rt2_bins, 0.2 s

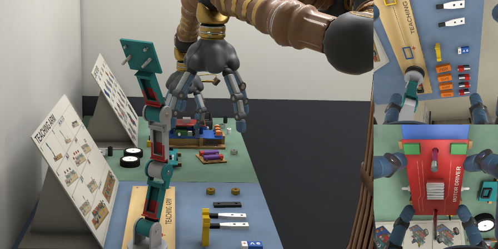R 556 -352 86, 0 0 -100, 68 74 0, 111, tips 0 -67 179, 64 2 179, 3 64 179, -64 -2 179. L 480 332 287, 0 0 -100, -78 -63 0, 195, tips 0 110 179, 110 0 179, 0 -110 179, -110 0 179. Base. Camera 506 1751 652, 2 -96 -27, -100 -2 2

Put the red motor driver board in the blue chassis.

0 128 128 119 128 128 128 130 128 128 128 128 128 128 128 128 128 128 128 128 128 128 128 128 128 128 0 128 128 128 128 128 128 128 128 128 128 128 128 128 128 128
